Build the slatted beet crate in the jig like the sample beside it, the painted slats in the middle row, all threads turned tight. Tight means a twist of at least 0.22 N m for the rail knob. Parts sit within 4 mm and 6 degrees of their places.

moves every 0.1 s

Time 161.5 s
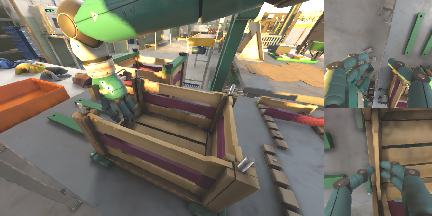C538 R474559309511599495591488460013t500483644i512514646m488513646e535484288 L415510268500600500529500596039t500529645i512473646m488472647e367438212 E495538

R500485500t500499501
R501470501i500502501
R504458501500501500500t500499501
R510452502500503500500t500498500i500502500m500502500
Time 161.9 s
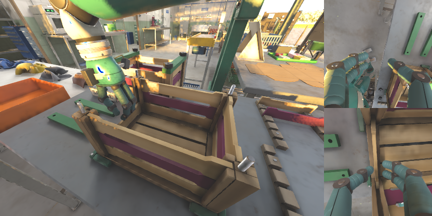C538 R474547309511599495591488459017t500482645i512517647m488516646e538478290 L415510268500600500529500596039t500529645i512473646m488472647e367438212 E495538

R518451504500505500500i500501500
R526455506499508499500
R536464508499511499500
R543473509500513500500
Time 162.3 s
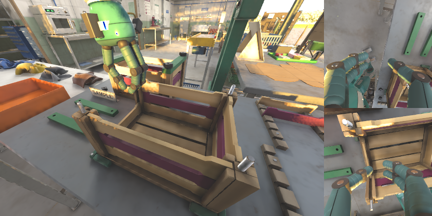C538 R485528311510599494585488449020t500481645i512518646m488518646e550467294 L415510268500600500529500596039t500529645i512473646m488472647e367438212 E495538

R548483510500514500500
R551490511499515500500
R552496511499516500500
R552499511500516500500
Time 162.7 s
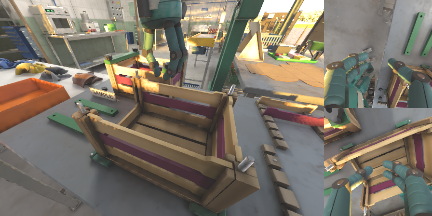C538 R507523315508599492571489431020t500481645i512518647m488518646e572465295 L415510268500600500529500596039t500529645i512473646m488472647e367438212 E495538

R552500510500516500500
R553500510499516499500
R553500509499516499500
R553500508500515500500
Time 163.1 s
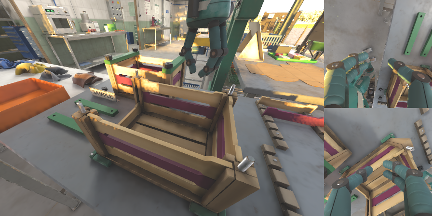C538 R531523319506599490552488416020t500481645i512518647m488518646e592464289 L415510268500600500529500596039t500529645i512473646m488472647e367438212 E495538

R553500506500515500500
R553501505500516500500
R553500504500516500500
R553500503500516499500
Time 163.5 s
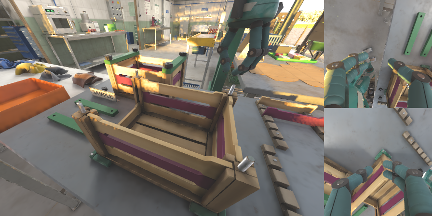C538 R554523321503599489531489406020t500481645i512518647m488518646e609463280 L415510268500600500529500596039t500529645i512473646m488472647e367438212 E495538

R553500502500516499500
R554500501500516500500
R554500500500516500500
R554501498500516500500
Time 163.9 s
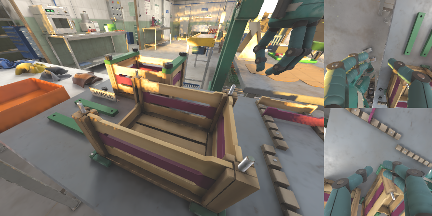C538 R578523321501599489507489401020t500481645i512518647m488518646e622460268 L415510268500600500529500596039t500529645i512473646m488472647e367438212 E495538

R553501498500515500500
R553501497500515500500
R553503497500516499500
R552507497500516499500
